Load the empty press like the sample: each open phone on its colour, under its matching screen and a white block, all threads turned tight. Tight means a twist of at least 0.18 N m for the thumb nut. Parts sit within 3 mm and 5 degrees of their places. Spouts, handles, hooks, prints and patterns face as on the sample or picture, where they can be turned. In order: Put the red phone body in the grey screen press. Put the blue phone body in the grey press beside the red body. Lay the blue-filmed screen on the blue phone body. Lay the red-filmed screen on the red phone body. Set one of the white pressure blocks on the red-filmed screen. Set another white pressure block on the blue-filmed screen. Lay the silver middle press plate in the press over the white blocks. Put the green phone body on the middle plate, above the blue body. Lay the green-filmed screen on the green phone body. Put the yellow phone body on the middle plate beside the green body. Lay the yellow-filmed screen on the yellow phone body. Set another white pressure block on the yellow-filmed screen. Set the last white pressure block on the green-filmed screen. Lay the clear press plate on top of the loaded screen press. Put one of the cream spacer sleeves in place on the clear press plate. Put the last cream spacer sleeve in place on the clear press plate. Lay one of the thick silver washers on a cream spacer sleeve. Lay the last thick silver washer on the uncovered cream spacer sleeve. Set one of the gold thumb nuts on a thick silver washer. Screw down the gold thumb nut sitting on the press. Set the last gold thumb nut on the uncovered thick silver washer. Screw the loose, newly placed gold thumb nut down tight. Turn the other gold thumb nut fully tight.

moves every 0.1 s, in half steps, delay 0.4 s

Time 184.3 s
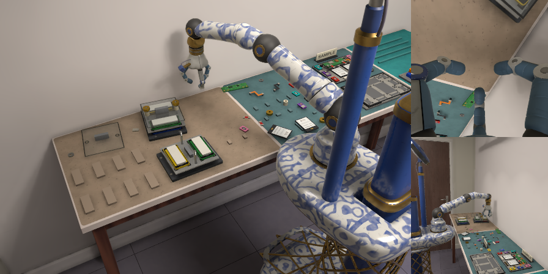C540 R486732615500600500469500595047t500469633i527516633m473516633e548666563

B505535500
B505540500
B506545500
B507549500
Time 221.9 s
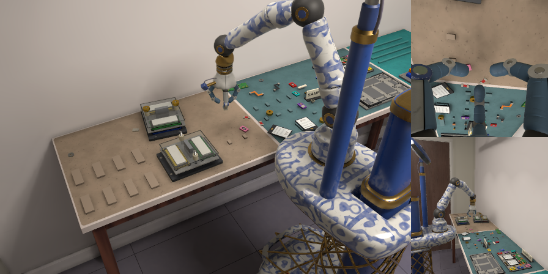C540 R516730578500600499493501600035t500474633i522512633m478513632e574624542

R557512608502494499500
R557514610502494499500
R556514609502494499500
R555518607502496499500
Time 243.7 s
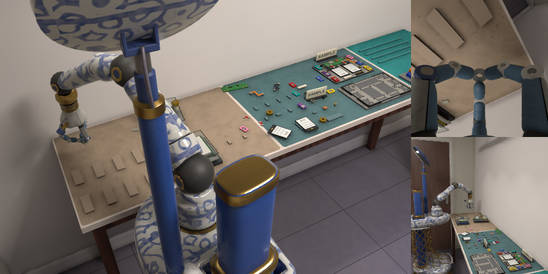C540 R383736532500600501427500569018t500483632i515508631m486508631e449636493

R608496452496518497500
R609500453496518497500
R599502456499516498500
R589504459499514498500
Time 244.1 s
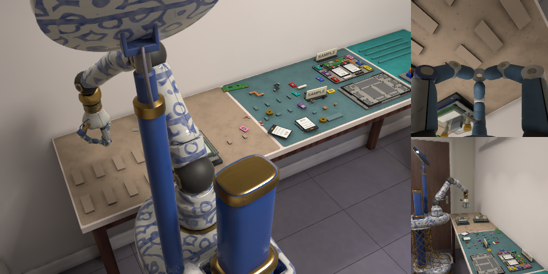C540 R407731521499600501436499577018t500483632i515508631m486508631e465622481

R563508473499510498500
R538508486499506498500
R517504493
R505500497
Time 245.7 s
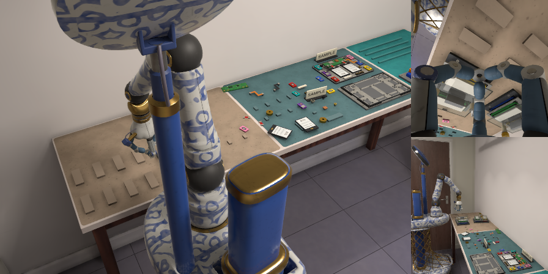C540 R448733510501600500450501587018t500483632i514508631m485508631e490615467

B484462499
B486467500
B489474500
B492481500
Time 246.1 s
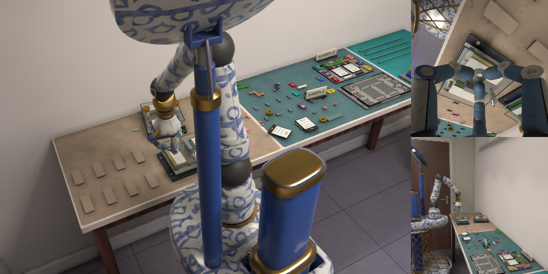C540 R468733514501600500450501587018t500483632i514508631m486508631e510615470

B495490500
hold
hold
hold
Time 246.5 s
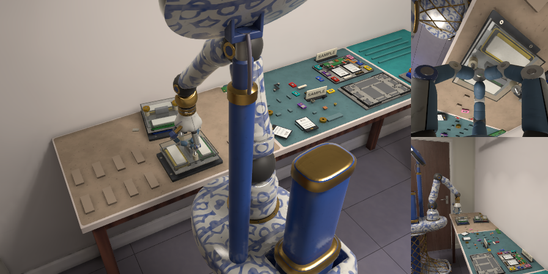C540 R482733517501600500451501587018t500483632i514508631m486508631e523615473

hold
hold
hold
R499514498
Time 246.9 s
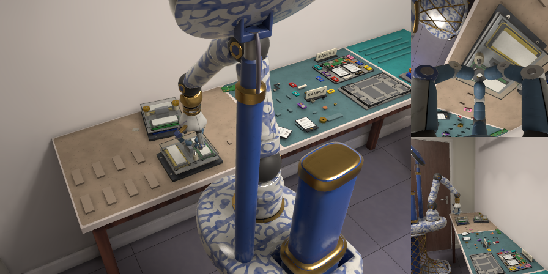C540 R484733517501600500451501587018t500483632i514508631m486508631e523615473

R501526497501500502500
R501528497
R501526497
R500526500
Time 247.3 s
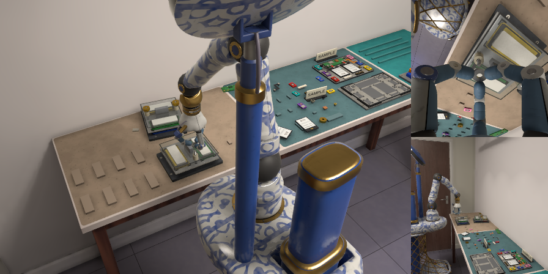C540 R484733517501600500451501587018t500483632i514508631m486508631e523615473

R500524500
R500522500
R500518500
R500510500
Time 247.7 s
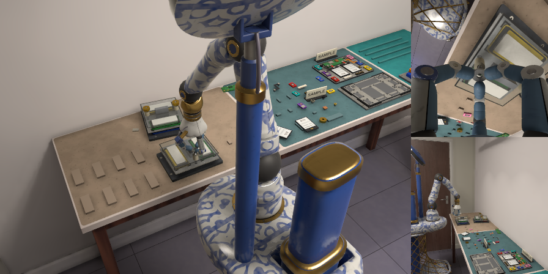C540 R484739516500600500450500587018t500483632i514508631m486508631e521616478

hold
hold
R500502500500502500500t500501499i499499499m501499499
R500502500500504500500t500500501i500499500m500499500
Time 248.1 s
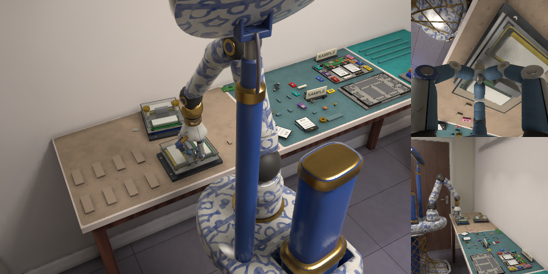C540 R484744516500600500450500587018t500483631i514508631m486508631e520617481

R500502500500504500500t500499500i501501500m499500500
R500500500500504500500t500498500i502501500m498501500
R502494499500500500500t500497500i503502500m497502500
R504484503500494500500t500494501i505503501m495503501
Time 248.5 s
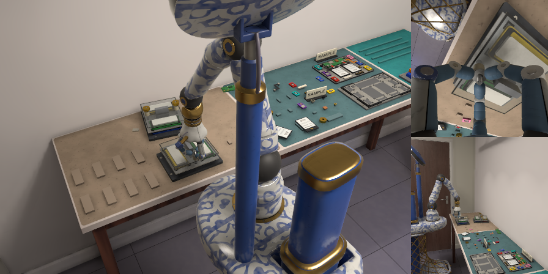C540 R484744516500600500451500587018t500483631i515508631m486509631e520617481

R516470517500498500500t500491501i508505501m492505501
R532462535500504500500
R556466558500508500500m495503501
R575472578500512500500
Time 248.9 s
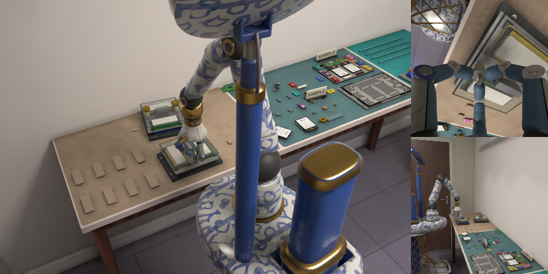C540 R484743516500600500452500588023t500480632i517510631m484509631e520617479

R586480588499514498500
R586488590499516498500
R587494592501516497500
R587498592502514499500
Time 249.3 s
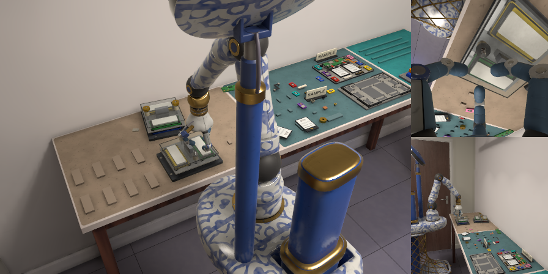C540 R493736526499600500455500589039t500472632i524514632m477514632e525616478

R586500590502514499500
R588504589501516497500
R587508592501516497500
R587514592502514499500
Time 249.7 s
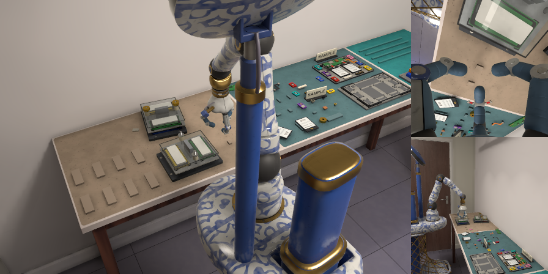C540 R512733546500600499466501594040t500472632i524514632m476514632e530619488

R586518590502514499500
R586522590502514499500
R584532589502514499500e541562569
R579540585502514499500
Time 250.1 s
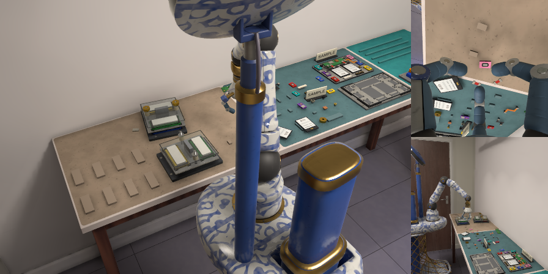C540 R531734566500600499477501597040t500472632i524514632m476514632e535626502

R571552573502512499500
R557562560504510498500
R531554538504506498500
R513540516
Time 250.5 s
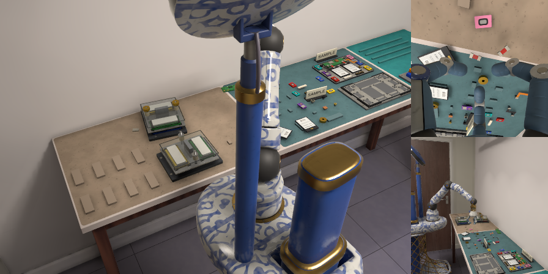C540 R550740585499600498487502599040t500472632i524514632m476514632e544640517

R502522504502502499500
hold
hold
hold
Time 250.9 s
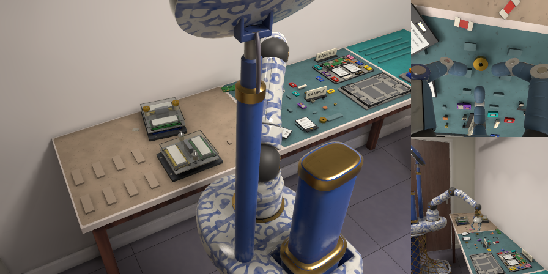C540 R561751596500600499493501600040t500472632i524514632m476514632e548652526

hold
R500508500
R500520500
R500532500
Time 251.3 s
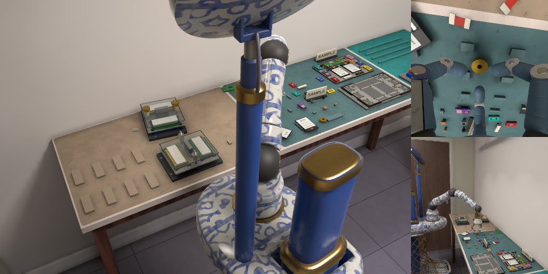C540 R561753596500600499494501600040t500472632i524514632m476514632e548653526

R498538501
R500530500
R500518500
R500510500
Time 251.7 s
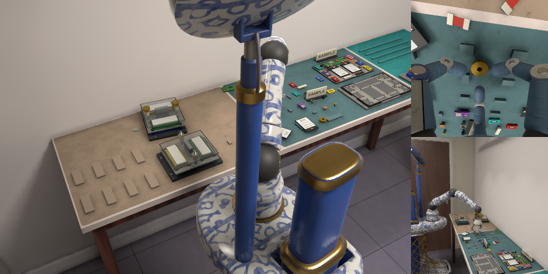C540 R561757596500600499494501600040t500472632i524514632m476514632e548655527

hold
hold
hold
Rt500507500i496497500m504497500
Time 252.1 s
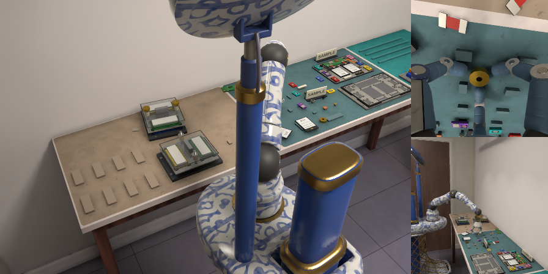C540 R561762597500600499494501600040t500472632i524514632m476514632e548657529

Rt500512500i491494500m509494500
Rt500502499i498499499m502499499
Rt500502499i496498498m504498498
Rt500503497i495497496m506497496
Ri494496497
hold
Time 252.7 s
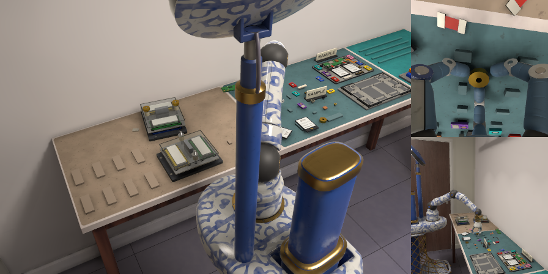C540 R561762597500600499494501600027t500480633i519511633m481511633e548657529

Rt500504499i495497498
R499494498
R499488498
R499474498500498500500t500504498
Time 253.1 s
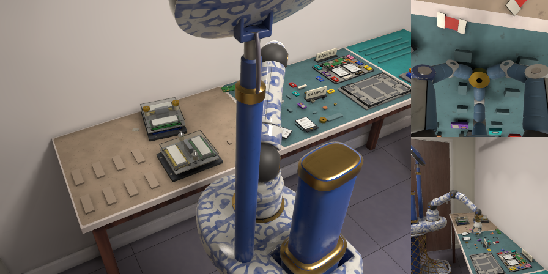C540 R561762597500600499494501600025t500480631i518510631m483510631e548657529

R497456499500496500500
R482436492500486500500
R458422477500468500500
R437422463500450500500
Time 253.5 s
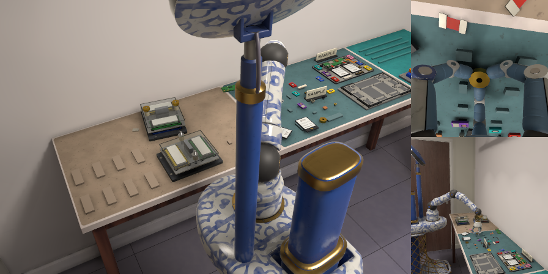C540 R560760596500600499494501600024t500480632i518510631m483510631e548655528

R421434454498438501500
R409450449497430499500
R406462446499426498500
R403470445498426501500
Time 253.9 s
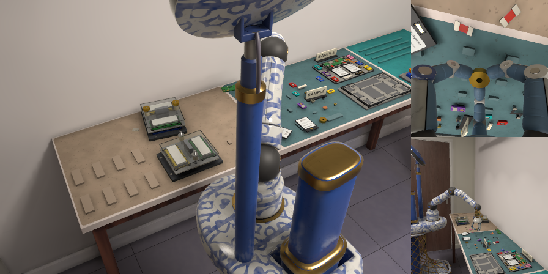C540 R554746593500600500476500597024t500480632i518510631m483510631e545643520

R403476445498426501500
R405482444498424501500
R405484444498426501500
R403488445498426501500
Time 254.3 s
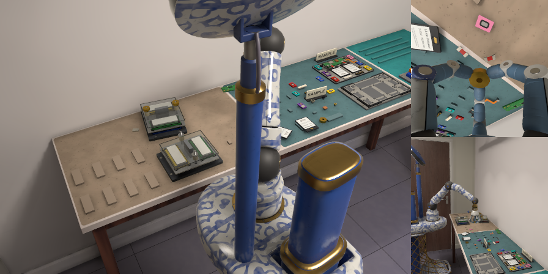C540 R535735582501600500430500571024t500480632i518510631m483510631e539632510

R406492446498426501500
R405494444498426501500
R406496446498426501500
R405500444498426501500
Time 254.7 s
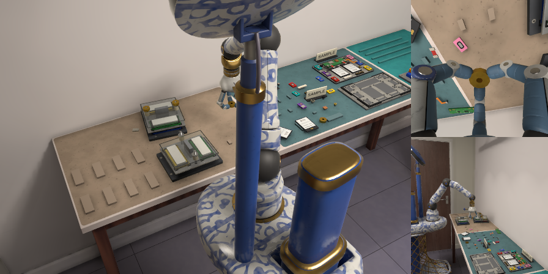C540 R514731569501600500402501522024t500480632i518510631m483510631e534626502

R407502445498426501500e485502501
R411502448500430500500e485504506
R418504453500438500500
R437506463498452501500
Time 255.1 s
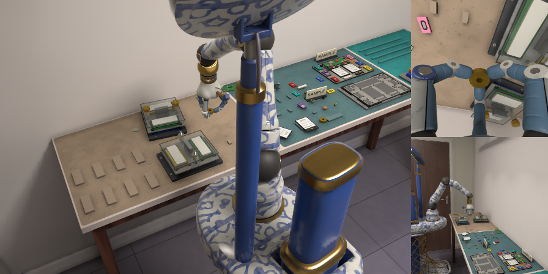C540 R493731557501600500406501465024t500480632i518510631m483510631e529625499

R460506476499468503500
R480504488499484503500
hold
Ri494498497m504497498
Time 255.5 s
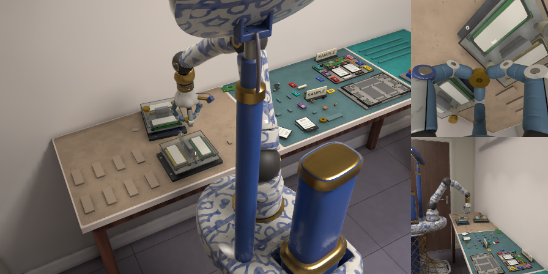C540 R474732546502600500435501424024t500480632i518510631m483510631e525626501

hold
hold
R500510500501500497500
R500522500
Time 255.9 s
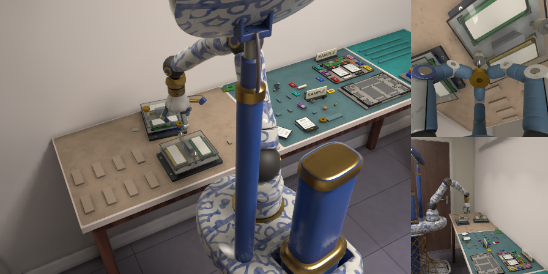C540 R470732544501600499444500417024t500480632i518510631m483510631e524627502

R500526500501500497500
R503526501
R502522499
R500518500i496496497
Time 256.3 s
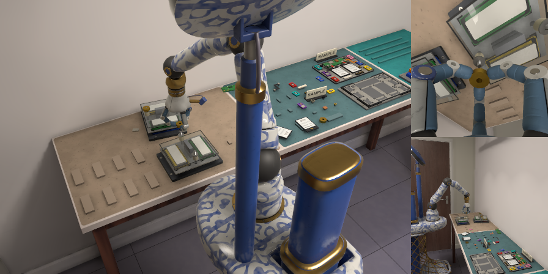C540 R470734544502600500444501417024t500480632i517511631m482510631e523628503

R500516500
R500514500
hold
Rt500503499i496497498m504498498
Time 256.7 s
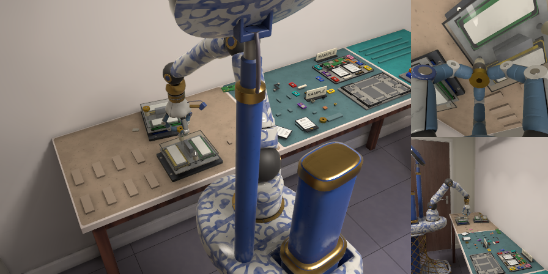C540 R470739544502600500444501417024t500480632i517511631m482510631e522629505

hold
hold
R500500500500538500500
R500500500502574499500
